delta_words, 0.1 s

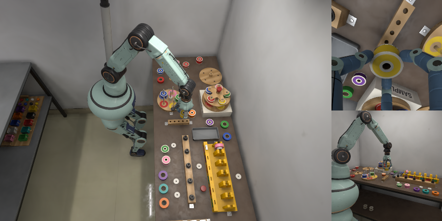R 118 1159 732, 0 100 0, -5 0 100, 46, tips 0 -31 146, 27 15 146, -26 15 146. Base. Camera 1290, 0 84 54, 100 0 0

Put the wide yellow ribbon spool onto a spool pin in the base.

R left 22 up 10 away 46 cw 5 close 15t500512496i483491493m515491494 B500500500
